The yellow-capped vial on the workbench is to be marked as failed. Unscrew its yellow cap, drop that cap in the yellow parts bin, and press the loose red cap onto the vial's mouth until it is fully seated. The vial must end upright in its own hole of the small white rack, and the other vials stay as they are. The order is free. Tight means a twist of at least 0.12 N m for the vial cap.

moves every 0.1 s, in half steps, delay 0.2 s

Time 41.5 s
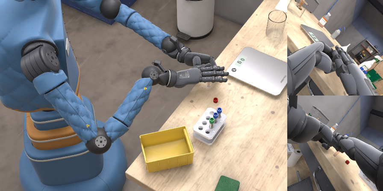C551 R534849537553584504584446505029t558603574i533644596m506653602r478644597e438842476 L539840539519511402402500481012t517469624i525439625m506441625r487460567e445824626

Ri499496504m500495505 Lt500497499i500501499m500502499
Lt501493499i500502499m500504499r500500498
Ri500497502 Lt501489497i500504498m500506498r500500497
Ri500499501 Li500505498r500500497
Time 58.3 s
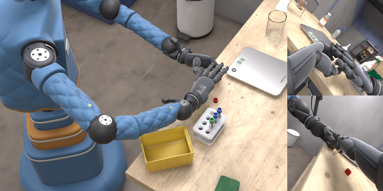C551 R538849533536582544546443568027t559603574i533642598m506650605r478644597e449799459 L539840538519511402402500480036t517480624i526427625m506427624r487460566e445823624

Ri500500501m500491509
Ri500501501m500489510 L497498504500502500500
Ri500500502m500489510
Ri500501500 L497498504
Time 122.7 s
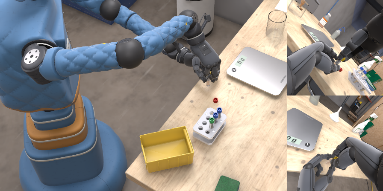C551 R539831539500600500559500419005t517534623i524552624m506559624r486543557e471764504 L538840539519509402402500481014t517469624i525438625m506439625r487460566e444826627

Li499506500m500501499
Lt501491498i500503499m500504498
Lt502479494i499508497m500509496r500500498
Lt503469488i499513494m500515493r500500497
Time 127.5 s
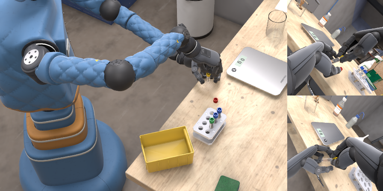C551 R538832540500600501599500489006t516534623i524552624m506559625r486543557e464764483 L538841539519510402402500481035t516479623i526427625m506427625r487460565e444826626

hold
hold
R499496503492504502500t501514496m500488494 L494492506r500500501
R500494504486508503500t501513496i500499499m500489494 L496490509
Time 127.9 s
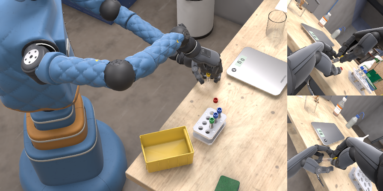C551 R538832540500600501599500489006t516534623i524552624m506559625r486543557e464764483 L538841539519510402402500481036t517479624i526427625m506427625r487460566e444826626

R499492507478514505500t501510497m500491495 L497492511
R501494506473518508500t501508498i500501500m500493496 L496494509
R502496508470518507500m500492497 L495494507
R502498508470518507500i500499500 L494494506
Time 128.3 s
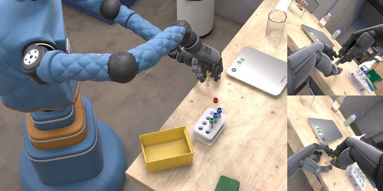C551 R539831540495599486598502479007t517533623i524553624m506559624r486543557e467762493 L539840540519510402402500481036t517479624i526427625m506427625r487460567e444826628

R501498506470518507500t500509498
R501500506473516505500
R498502505484510504500
R496504502m500491495
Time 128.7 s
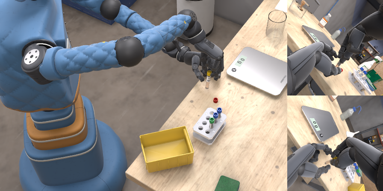C551 R540831540486593466594501466007t517533624i524554625m506559625r486543557e471763508 L539840541519510402402500481036t517479624i526427625m506427625r487460567e444827628

L494496501
Rm500491496
Rt501510497m500492497
hold
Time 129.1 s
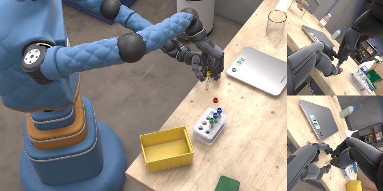C551 R539832540485592464593502464007t517533624i524553624m506559624r486543557e472764510 L539840541519510402402500481036t517479624i526427625m506427625r487460567e444827628

R498496501t501512496i500498499m500490495
R498492501503506496500t501514495i500496498m500489494
R497486499506512494500t500515495m500488494
R496484497511518492500
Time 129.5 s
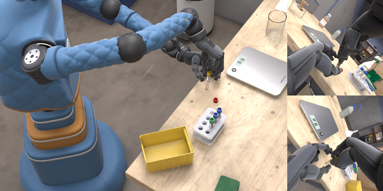C551 R540832540485592465593501464006t517534624i524553624m506559624r486543557e472764510 L539840541519510402402500481036t517479624i526427625m506427625r487460567e444827628

R496488497514524488500i500497499m500489495 L493496499
R496492497516528487500 L495498498
R496494497516530487500
R495496496516530487500
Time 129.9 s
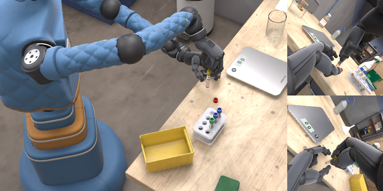C551 R540830540488596475587498450006t517534623i524553624m506559624r486543557e471763508 L538840540519510402402500481036t517479624i526427625m506427625r487460567e444827628

R495496496516530487500 L494496501
R495496496516528487500 L493496499
R496496497516528487500 L493498499
R496496497514524488500
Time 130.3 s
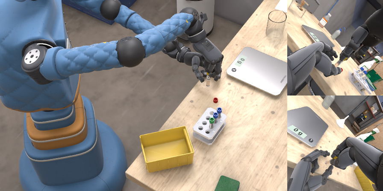C551 R540830539493599489573498431006t517534623i524553624m506559624r486543557e471764505 L539840540519510402402500481036t517479624i526427625m506427625r487460567e444826628

R495496498511520492500
R496500500506512494500
R498502501
R498504501
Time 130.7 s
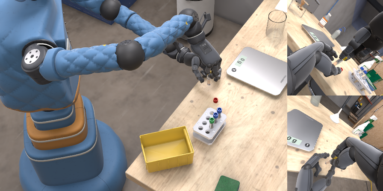C551 R539830539500600500560500420006t517534623i524553624m506559624r486543557e471765502 L538840540519510402402500481036t517479624i526427625m506427625r487460567e444826627

R496504502
hold
hold
hold
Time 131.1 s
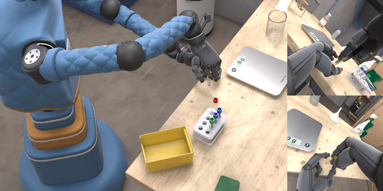C551 R540831539501600500560500420006t517534623i524553624m506559624r486543557e471765503 L538840540519510402402500481036t517479624i526427625m506427625r487460567e444826627

hold
hold
R496498502
hold
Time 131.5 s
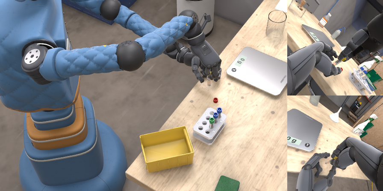C551 R539831539501600500560500420006t517534623i524553624m506559624r486543557e471765503 L538840540519510402402500481036t517479624i526427625m506427625r487460567e444826627

hold
R499500503 L496496502t500494500i500504500m500505500
R500502504 L500496504
R500502504 L500496504t500494500i500504500m500505500
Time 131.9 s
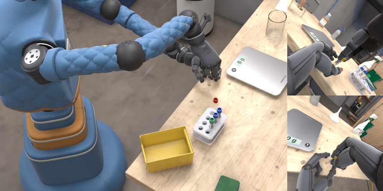C551 R540831539501600500560499420006t517534623i524553624m506559624r486543557e471765503 L539840540519510402402500481034t517478624i526428625m506428625r487460567e444826627

R499502503 L499496503t500495500i500504500m500505500
R499502503 Lt500496500i500504500m500505500
Rt500514495i500498499 Lt500495500i500504500m500505500
L495496503t500495500i500505500m500505500
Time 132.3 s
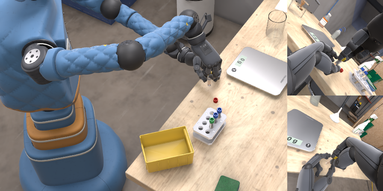C551 R540831540501600500560499420006t517534623i524553624m506559624r486543557e471766503 L539840540519510402402500481022t517472624i525433625m506434625r487460567e445825627

Lt500495500i500505500m500505500
Lt500500499i500505500m500505500
Lt500501499i500505500m500505500
Li500505500m500500499
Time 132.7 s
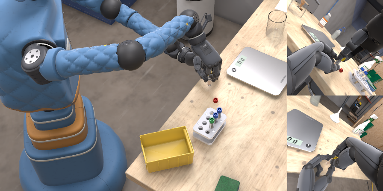C551 R540831540501600500560499420006t517534623i524553624m506559624r486543557e472766504 L539840540519510402402500481012t517468624i525439625m506440625r487460567e445825627

Li500505500
Lt500497499i500501499m500503499
Lt501491498i500503498m500506499r500500498
Rt500516495i500497500m500488494 Lt501486496i500506497m500508497r500500497
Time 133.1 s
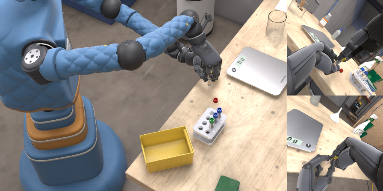C551 R540831540501600500560499420006t517534623i524553624m506559624r486543557e472766504 L540840540519510402402500481012t517470624i524442625m506441624r487460567e445824627

Rt500517495m500487494 L493496504t502482494i499509497m500509496r500500497
Rt500517494i500496499 Lm500509496r500500497
Rt500518494 Lr500500497
Lm500510496r500500497
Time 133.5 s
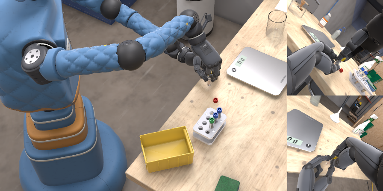C551 R540831540501600500560499420006t517534623i524553625m506558624r486543557e472766504 L539840540519510402402500481009t517468623i524443624m506443625r487460564e445825627

R496502500 Lr500500497
R496502500500494500500e500500500
R496504502500456500500e490494465 Lr500499497
R495504503500414500500
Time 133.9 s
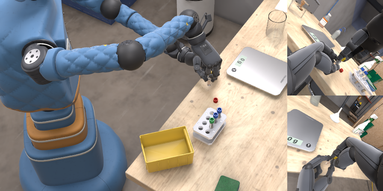C551 R540831540501600500560499420006t517534623i524553624m506558624r486543557e472766504 L539840540519510402402500481008t517468623i524443624m506443625r487460560e445825627

R493502499500394500500e473502408
R493502499500398500500 Lr500499499
R494502501500434500500
L495496503
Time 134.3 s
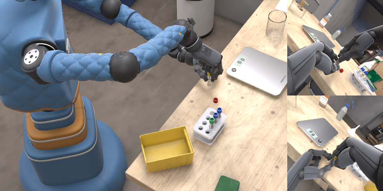C551 R540831540501600500595500470005t519534623i524553625m506558624r486543557e467764490 L539840541519510402402500481009t517468623i524443624m506443625r487459558e445825627

Rt497517494m500489495
hold
hold
hold
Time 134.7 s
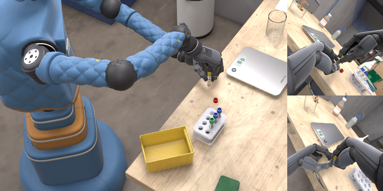C551 R540831540501600500599499488005t519534623i524553625m506558624r486543557e465765484 L539840541519510402402500481008t517468623i524443624m506444624r487458557e445825627

hold
L493496499
Rt496517494
hold
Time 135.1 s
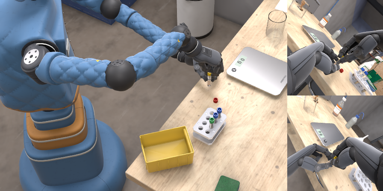C551 R539831540501600500599499488005t519534623i524553625m506558624r486543557e465765483 L539840541519510402402500481008t517468623i524443624m506444624r487458557e445825627

hold
Lt501491498i500504499m500504498
Lt500499500i500501500m500501500
Lt500501500i500499500m500499500
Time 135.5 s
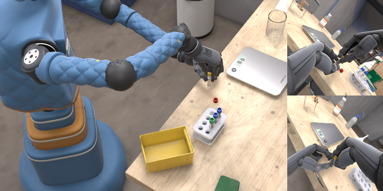C551 R539831540501600500599499488005t518534623i524553625m506558624r486543557e465765483 L539840541519510402402500481008t517468623i524443624m506444624r487458557e445825627

Lt500501500i500498500m500498500
L496496500t500502500i500498500m500498500
Lt500503500i500498500m500497500
Lt500504500i501494500m500491500r500501503
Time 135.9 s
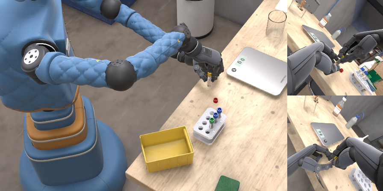C551 R539831540501600500599499488006t516534623i524553624m506559624r486543557e465765483 L539840540519510402402500481013t517470624i525441625m506442625r487458557e445825627

Lt500502500m500493500r500501505
Lt500499500r500501505
Lt500499500i500498500r500501505
R498502501500524500500 Lr500501504
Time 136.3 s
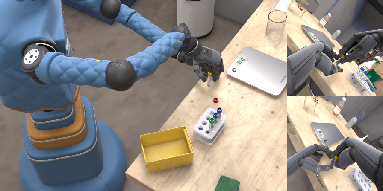C551 R539831540501600500599499488006t515534623i524553624m506560624r486543557e465765483 L539840540519510402402500481023t517474624i525435625m506434625r487459561e445824627

R500502500500568500500e524494560 L496496500r500500503
R501502502500598500500t501517494i500498499 Lr500500502
R500500500500608500500e533506603
R497500499500584500500
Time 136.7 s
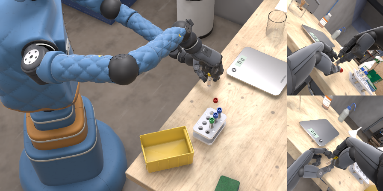C551 R540831540501600500590500457006t514534623i524552624m506560625r486543557e467765489 L539840540519510402402500481023t517473624i525434625m506434625r487460566e445824627

R496500500498542501500
hold
Rt502517494m500486493 L493496499
hold
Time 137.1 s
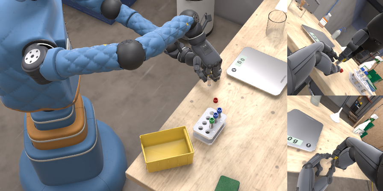C551 R540831540500600500559500420006t515534623i524552624m506560625r486543557e471765503 L540840540519510402402500481023t517473624i525434625m506434625r487460567e445825627

hold
hold
hold
L495496503
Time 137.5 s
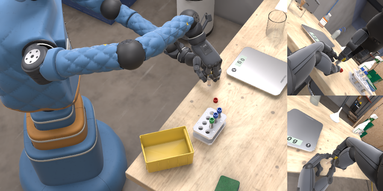C551 R540831540500600500559500420006t516534623i524553624m506560624r486543557e471765504 L539840540519510402402500481023t517473624i525434625m506434625r487460567e445825627

hold
Rt503517494
hold
hold
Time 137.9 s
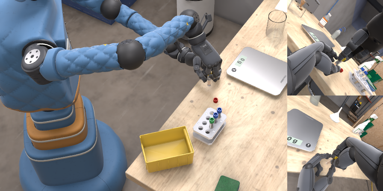C551 R540831540500600500559500420006t516534623i524553624m506560624r486543557e471765504 L539841540519510402402500481023t517473624i525434625m506434625r487460567e445825627

R496502502t502525490i500493498m500482491 L495494503t500495500i500505500m500505500
R496506502t503529487i499490496m500480489 L496494505
Rt503530486 Lt500495500i499505500m500505500
R496508502 Lt500501500i499505500m500505500
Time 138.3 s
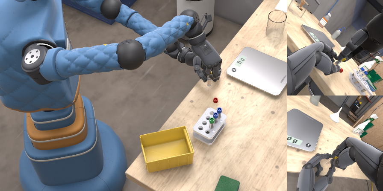C551 R540832540500600500559500420004t517535623i524552624m506559624r486543557e472766504 L540840540519510402402500481016t517470624i525438625m506437625r487460567e445825627

R496510502m500479489 Lt500501500i499505500m500505500
R496510502 Li499506500m500505500
Li499506500
Lt501491498i500504498m500503498
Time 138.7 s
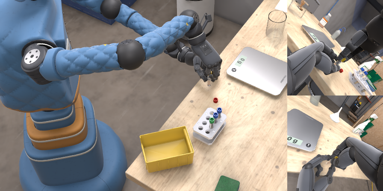C551 R540832540501600500559499420003t517536623i524551624m506559624r486543557e472766504 L540840540519510402402500481012t516471624i524443625m506442625r487460567e445824627

Lt502479493i499509495m500508495r500500498
Lt504469488i499514493m500513493r500500497
Lt504468487i499516493m500515492r500500497
L495498503i499517493r500500497
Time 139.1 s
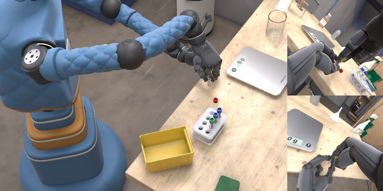C551 R540832540501600500559500420003t517535623i524551624m506559624r486543557e472766504 L540840540519510402402500481009t516468623i524444625m506443624r487460565e445824627

Lr500500497
L495500503r500500497
R496510500500492500500 Lr500500497
R496512502500454500500 L496500502
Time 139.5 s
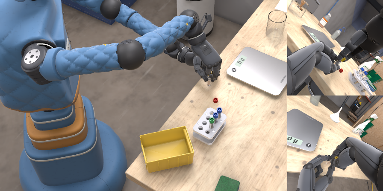C551 R540832540501600500559500420003t517536623i524551624m506559624r486543557e472766504 L539840540519510402402500481008t516468623i524444625m506444624r487460561e445825627

R495512503501414502500e481496426 Lr500499498
R491510500501394502500e474502410 L496500500500500500500
R491510500500392500500t499528487i500493497e472510415 L496500500
R491510500500402500500 Lr500499498
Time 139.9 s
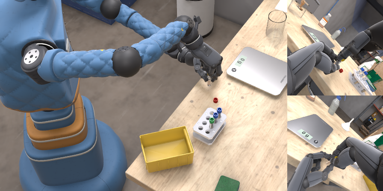C551 R540832540500600500588500452001t521537622i524551624m506558623r486543557e469765496 L540840540519510402402500481007t516468623i524444625m506444624r487459558e445824626

R491510500500412500500t495526488i499491497m500483491
R493508499500430500500
R496508497500462500500t493525488i499490496
hold
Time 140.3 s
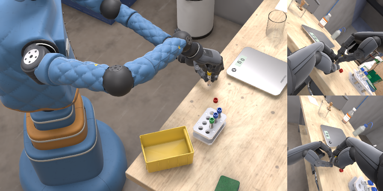C551 R539832541501600500597499524000t523538622i524552624m506557623r486543557e462768478 L540840539519510402402500481005t517466623i524445624m506444624r487458556e445824626

hold
hold
Rt492524489i500493497m500483491 L498498505t502484494i499509496m500509496
Rt491521491i500495498m500485492 L499498503t500497499i500502499m500502499
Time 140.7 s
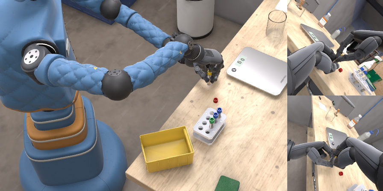C551 R539832541501600501596498529000t522538622i524551624m506557623r486543557e462769477 L539840539519510402402500481002t517464622i524446624m506444624r487458556e445824625

Rt491519492i500496498m500485493 L498496501t500501500i500499500m500499500
Rt493517493i500497499m500485493 L496496502t500502500i500499500m500498500
Rt495516493i500499499 Lt500502500i500499500m500498500
Rt497515494i500501500 Lt500502500i500499500m500498500
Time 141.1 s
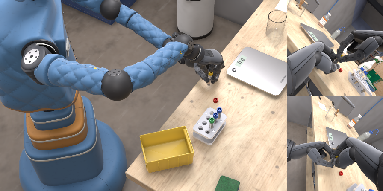C551 R539832541501600501596498529002t516537622i524549623m506562625r486543557e462769477 L540841539519510402402500481007t517466623i524443625m506443624r487458556e445823624

Rt497514495m500483492 Lt500507500i501491500m500491500r500501503
Rt500514496i500495498m500484493 Lt500512500i501487499m500488500r500501505
Rt501514496 Lt500509500i501488499m500490500r500501505
Lt500504501i501494500r500501506
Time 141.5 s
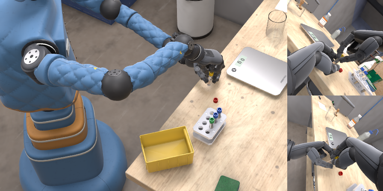C551 R539832541502600500596498529003t514536622i524550623m506562625r486543557e462769477 L540841539519510402402500481017t517471623i525437625m506437624r487459558e445823624

Lr500501505
Rt500514495 Lr500500504
Li500501500
R495510498
